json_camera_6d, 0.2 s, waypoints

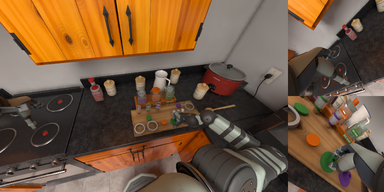R 226 174 712, 0 68 74, -14 -73 67, 17, tips 13 25 104, 20 54 105, 5 55 105, -8 34 54. L -389 72 368, 0 68 73, 43 66 -62, 81, tips 13 10 103, 18 -89 104, 3 -89 105, -11 -90 102. Base. Camera 669, 0 -68 -73
{"right": {"position": [0.226, 0.174, 0.712], "rotation": [-0.991, 0.101, -0.092, -0.136, -0.729, 0.670], "gripper": 0.017, "thumb": [0.013, 0.025, 0.104], "index": [0.020, 0.054, 0.105], "middle": [0.005, 0.055, 0.105], "ring": [-0.008, 0.034, 0.054]}, "left": {"position": [-0.389, 0.072, 0.368], "rotation": [0.902, -0.314, 0.296, 0.431, 0.658, -0.618], "gripper": 0.081, "thumb": [0.013, 0.010, 0.103], "index": [0.018, -0.089, 0.104], "middle": [0.003, -0.089, 0.105], "ring": [-0.011, -0.090, 0.102]}, "base": [0.000, 0.000, 0.000]}

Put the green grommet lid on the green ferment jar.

{"right": {"position": [0.226, 0.165, 0.704], "rotation": [-0.991, 0.100, -0.092, -0.136, -0.730, 0.670], "gripper": 0.002, "thumb": [0.014, 0.037, 0.101], "index": [0.019, 0.049, 0.104], "middle": [0.005, 0.049, 0.103], "ring": [-0.008, 0.034, 0.052]}, "left": {"position": [-0.390, 0.072, 0.368], "rotation": [0.902, -0.314, 0.295, 0.431, 0.658, -0.617], "gripper": 0.081, "thumb": [0.013, 0.010, 0.103], "index": [0.018, -0.089, 0.104], "middle": [0.003, -0.089, 0.105], "ring": [-0.011, -0.090, 0.102]}, "base": [0.000, 0.000, 0.000]}
